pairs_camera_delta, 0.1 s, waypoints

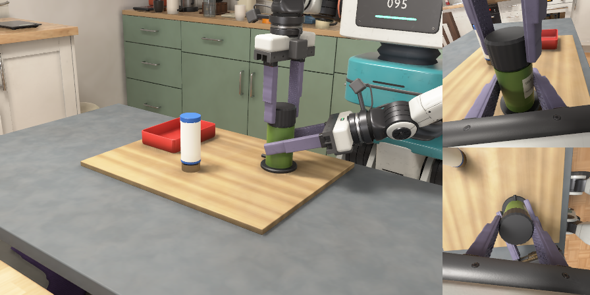R 126 -70 1043, -1 94 35, 77 -22 60, 58. L 114 -9 1070, -91 17 39, 32 -33 89, 57. Base. Camera 431, 1 -94 -35

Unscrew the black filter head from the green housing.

R: position x=+0 y=+0 z=+0 rotation rx=+0.4 ry=-31.5 rz=-11.8 grip=-10 | L: position x=+0 y=-2 z=+3 rotation rx=+0.1 ry=+3.8 rz=+1.6 grip=-10 | base forward=+1 left=+0 turn_left=+0.0
